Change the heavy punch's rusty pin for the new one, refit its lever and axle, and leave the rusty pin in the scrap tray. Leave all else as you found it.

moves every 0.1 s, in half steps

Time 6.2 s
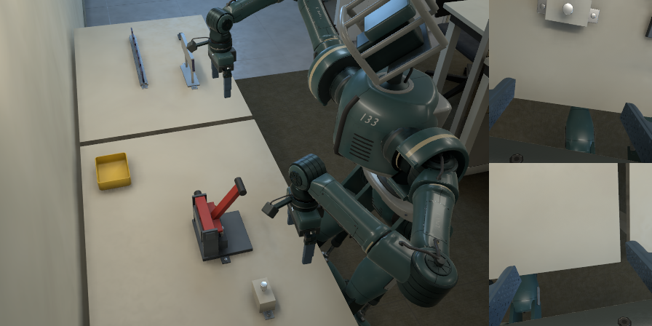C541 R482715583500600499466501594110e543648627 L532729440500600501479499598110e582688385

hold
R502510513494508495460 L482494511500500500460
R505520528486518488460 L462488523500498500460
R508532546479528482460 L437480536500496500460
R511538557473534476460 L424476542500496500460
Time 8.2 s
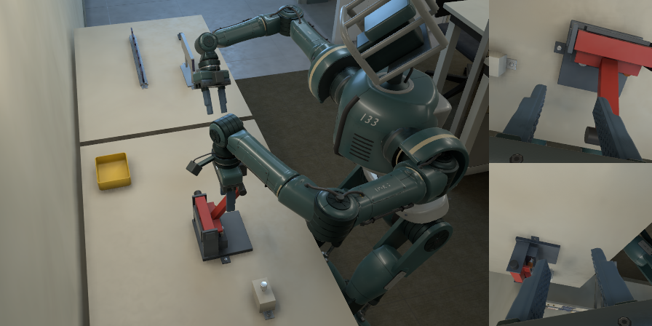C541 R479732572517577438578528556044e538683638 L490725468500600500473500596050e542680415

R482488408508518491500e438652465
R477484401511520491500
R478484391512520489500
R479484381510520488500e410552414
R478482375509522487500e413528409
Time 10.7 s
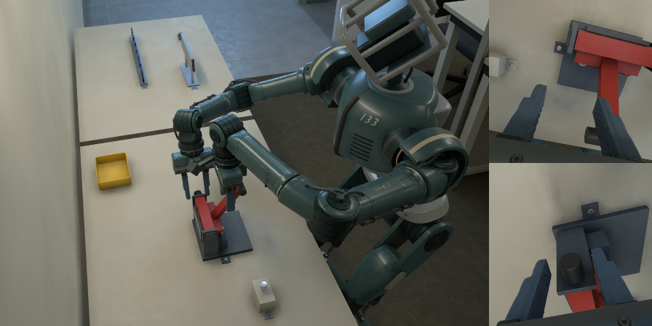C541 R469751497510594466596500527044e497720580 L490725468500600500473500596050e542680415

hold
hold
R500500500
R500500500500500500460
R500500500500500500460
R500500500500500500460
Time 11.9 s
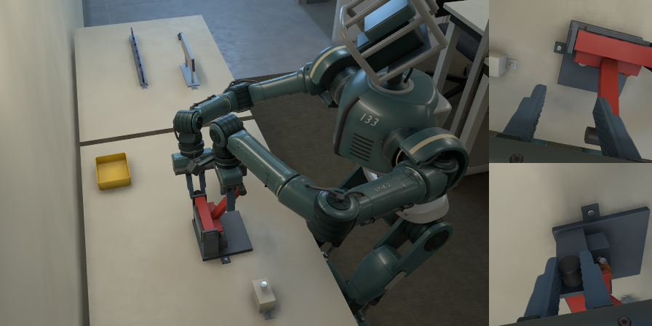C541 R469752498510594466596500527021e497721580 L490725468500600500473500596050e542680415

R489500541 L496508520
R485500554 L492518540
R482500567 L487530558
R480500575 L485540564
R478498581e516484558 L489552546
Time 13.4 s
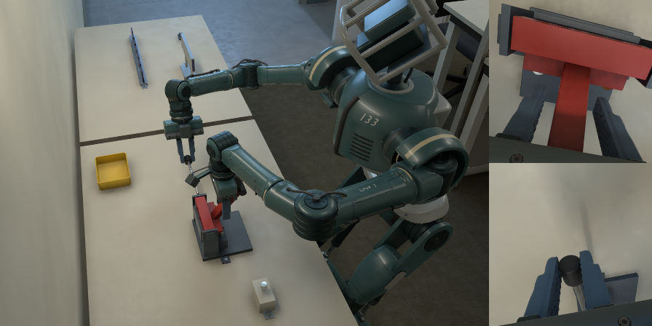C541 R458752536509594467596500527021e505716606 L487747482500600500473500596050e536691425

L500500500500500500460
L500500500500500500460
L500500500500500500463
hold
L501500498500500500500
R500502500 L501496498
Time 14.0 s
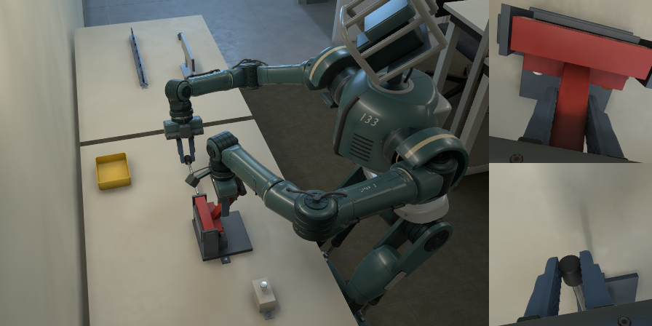C541 R458752536509594467596500527021e505716606 L487747482500600500473500596028e536691425

R500518500501500498500 L503478500
R500536500503500500500 L506458502
R500548500504500501500 L507442504
R500550500 L517436504
R500552500504500501500 L540450500
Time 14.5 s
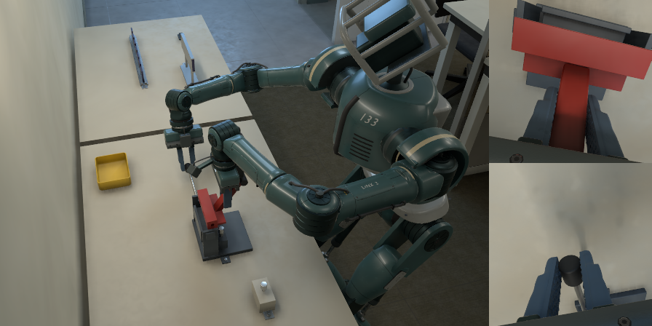C541 R458760536509595469596499527021e506719605 L489739483501600500473500596028e536686424

R500548500 L565472495
R500538500 L583492477
R500528500502500501500 L592506461
R500522500 L593522451
R502518501 L590536451
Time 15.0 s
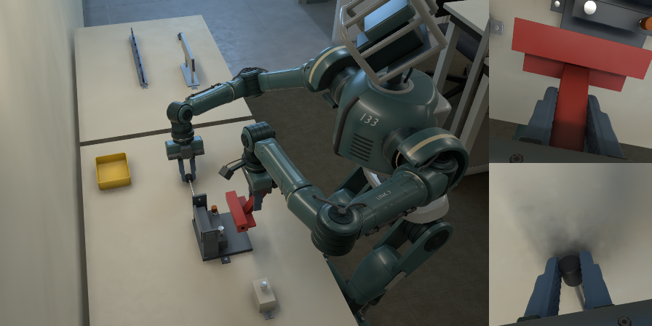C541 R458771536509595471596499527021e507723604 L508736477500600500473500596028e546686410

R500510500 L580552453
L572564456e554526446
Re499496502 L561568460
L551566465
L535554478
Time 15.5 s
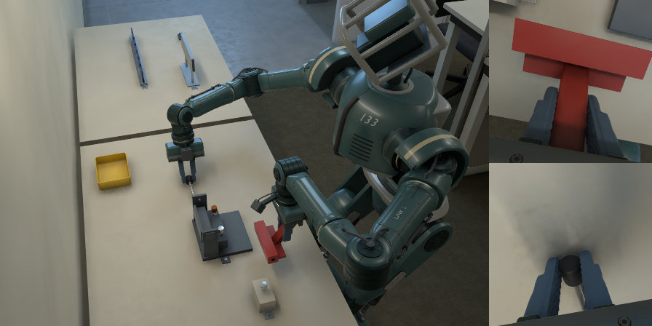C541 R458772536509595471596500527021e507723604 L528753465500600500473500596028e560694396

L523546486
L512536492
L507532495
L501530498
L500528500
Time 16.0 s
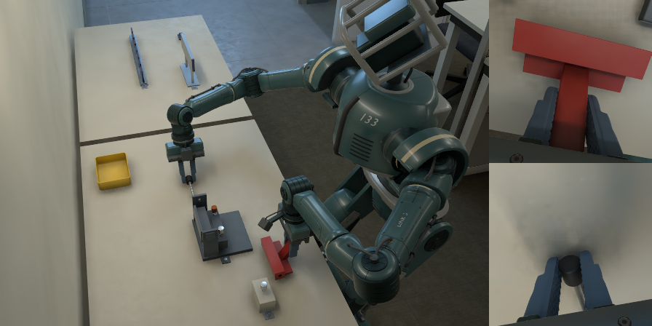C541 R458773536509595471596499527021e507723604 L532765462501600500473500596028e563700395

L500514500
hold
R500500500
hold
R500500500500500500519 L500506500500500497516
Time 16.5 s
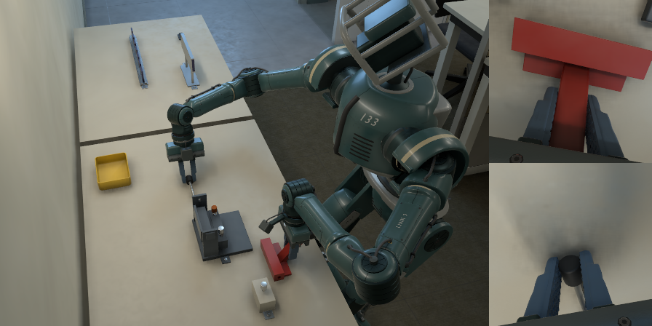C541 R458772536509595471596499527021e507723604 L532766462499600500473499596028e563701394

R500500500
hold
hold
R500496500 L500498500
R500478500 L493482496
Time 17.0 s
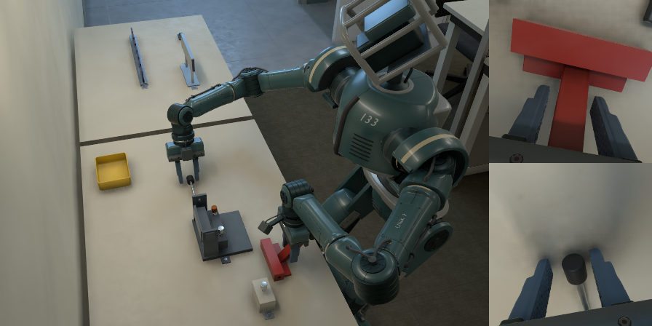C541 R458772536509595471596499527040e507723604 L531767462500600500473500596044e563701395

R501456498 L484464494
R508436491502490501500 L473448485
R514428481503476505500 L467440471
R523438467503462508500 L462446446
R529456457506452508500 L461460426
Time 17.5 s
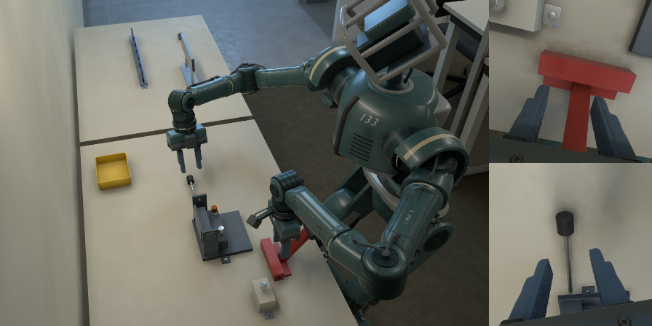C541 R462756531510596475589503546040e504718602 L523753454500600500473500596044e565694393

R532466451506446508500 L461472416
R532466451505444510500 L461476416
R532468454505446510500 L465478422
R531468452506446511500e476476461 L468480430
R530470450506446511500e473464458 L476484445
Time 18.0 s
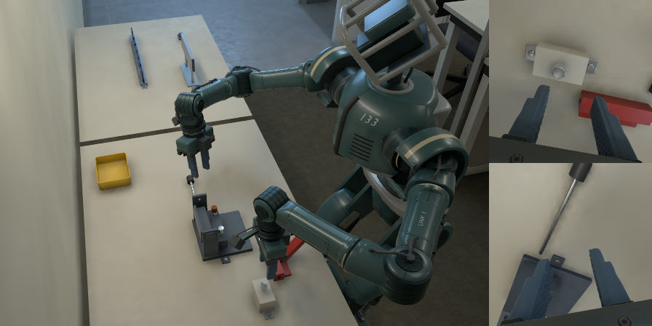C541 R469748519511598484559506580040e498714591 L514748435500600500473500596044e574691388

R529472448505446510500e476464458 L483488462
R526480446506446508500e477462453 L491494479
R521486442506446508500e479466448
R521494436505446510500e483478437
R519500432505446510500e488488434
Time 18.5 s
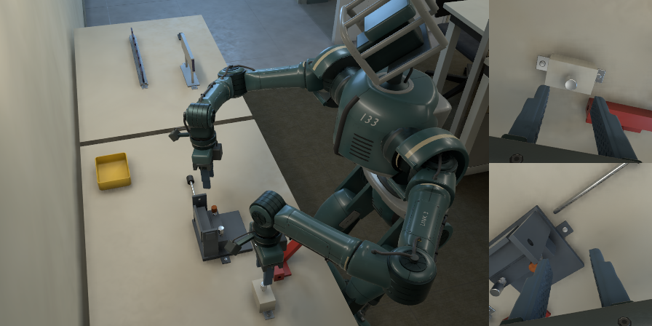C541 R477743502506600495507504600040e492706578 L512746430500600500473500596044e575690387

R517502435505450510500e488472437
R514502441503456508500e492470445
R511502454502466507500e495480454
R508502467502476504500
R502500483500486503500
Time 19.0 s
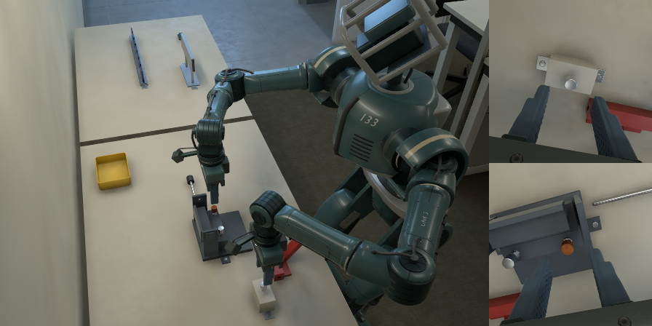C541 R480744489501600499474501597040e490701564 L512746430500600500473500596044e575691387

hold
R500500500500500500500
hold
R501504498500500500492 L500504500500500500488
R501522498 L500522500
R501540498 L498540499
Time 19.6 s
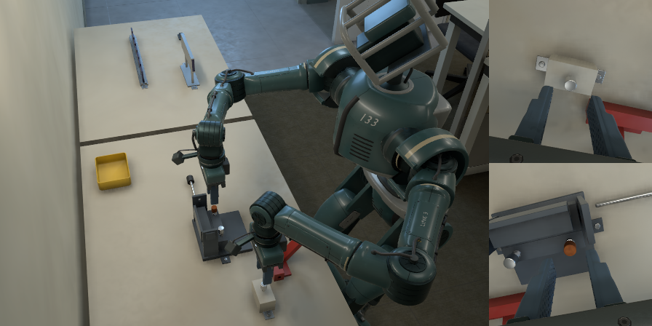C541 R480746489501600499473501596032e490701563 L512748430500600500473500596033e575691387

R501546498 L498546499
R500542500499500502500 L500542500
R500538500 L500538500
R500532500 L500532500
R500520500 L500520500
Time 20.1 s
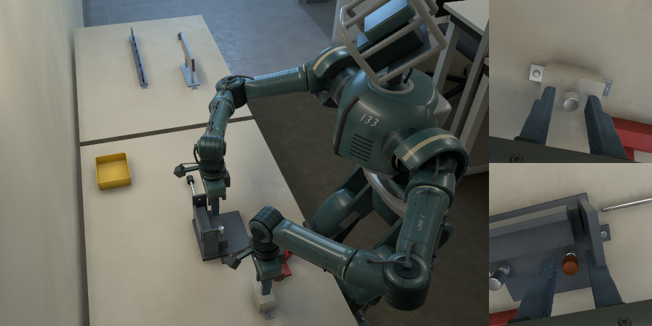C541 R480756489500600499473501596032e491707564 L512759430500600500473500596032e574696388

L500506500
hold
R500500500
R500500500500500500468 L500500500502500501468
hold
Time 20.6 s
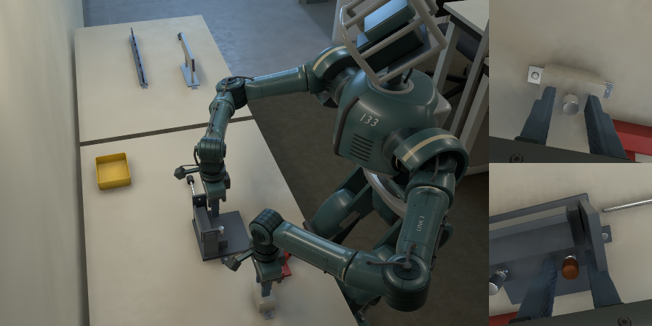C541 R480757489500600499473501596026e491707564 L512760430499600501473499596027e575696388

L500500500500500500500
hold
hold
hold
R500496500 L500496500e496490502
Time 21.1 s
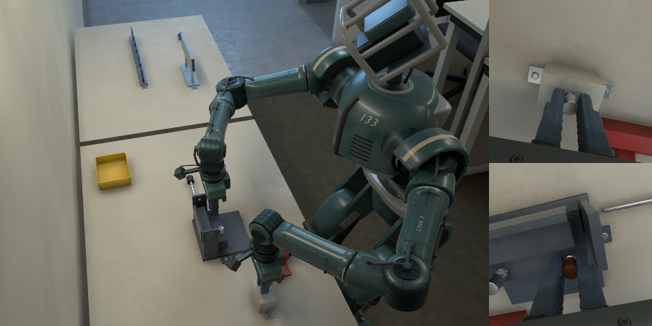C541 R480757489500600499473501596015e491707564 L512760429500600500473500596015e575696388

R500478500 L500480500
R500458500 L500460500
R500442500 L500444500
R502436501 L499438504
R501436514500500503500 L493440515
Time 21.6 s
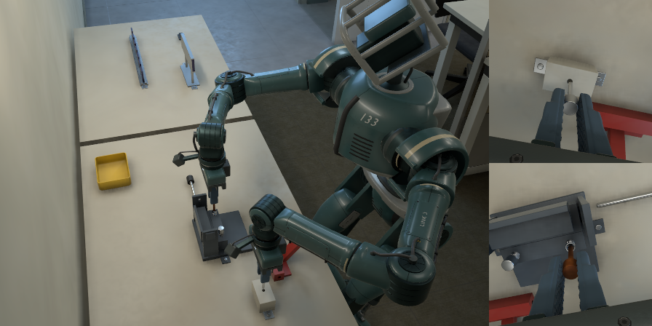C541 R480746489500600499473501596015e490702564 L512749430499600500473499596015e575691387

R499444531499500504500 L484446528
R493458560496500510500 L468458552
R485474585497500513500e505484589 L456472573
R464486593495500515500 L451478584
R442496585497500513500 L450480586
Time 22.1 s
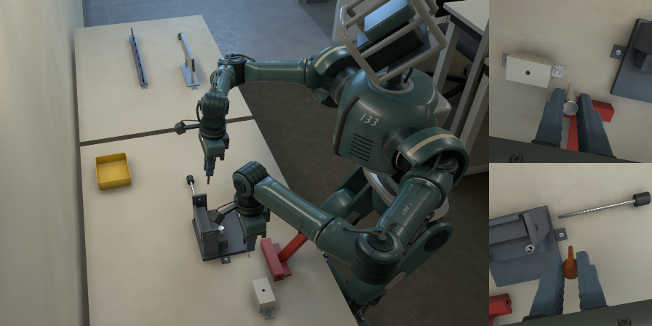C541 R475736508489599495473502596015e491698581 L502738447500600500473500596015e561687396

R423506568497500513500 L448484587
R409512556498500511500 L450488589
R404514550498500511500 L451490590
R404514550496500510500 L453494591e442486577
R404514550496500510500e507500519 L454498593
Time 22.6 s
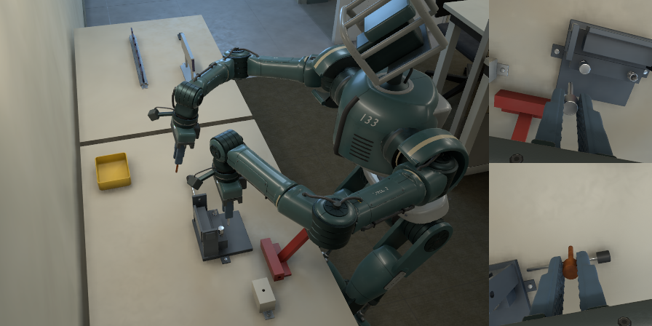C541 R450739523479598493473501596015e495699593 L489736471500600500473500596015e542684414

R404512550496500510500e504498511 L457504592
R404512550498500511500e503498508 L459510584
R403514551498500511500e500502500 L464520572
R403512548496500510500e498502493 L474524552
R404512547496500510500e495502485 L485526532
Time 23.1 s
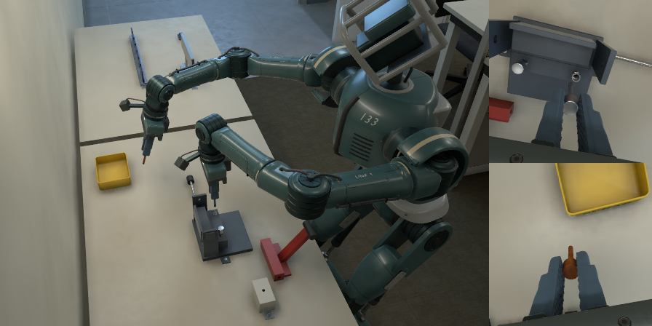C541 R424743536471595490472501596015e495699594 L480740490500600500473500596015e532685434

R410512543498500511500e494500482 L493518515
R418510540498500511500
R437506530498502509500
R453504520498502506500
R475500507
